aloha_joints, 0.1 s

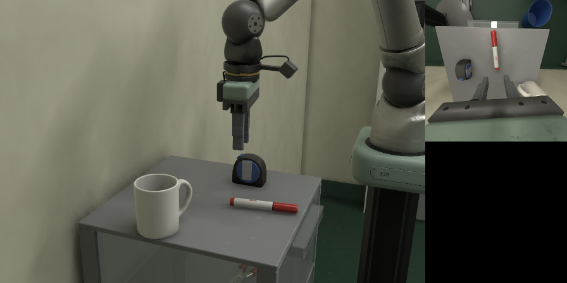R joints 30 23 -5 99 2 58 48, 464 -282 142, 0 0 -100, 99 11 0, 34. Torso joints 520. Camera 1324 9 456, -87 -36 -33, -38 93 0
[0.518, 0.406, -0.087, 1.725, 0.039, 1.013, 0.839, 0.31, 0.520]

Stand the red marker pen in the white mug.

[0.511, 0.453, -0.087, 1.786, 0.046, 0.904, 0.841, 0.31, 0.520]
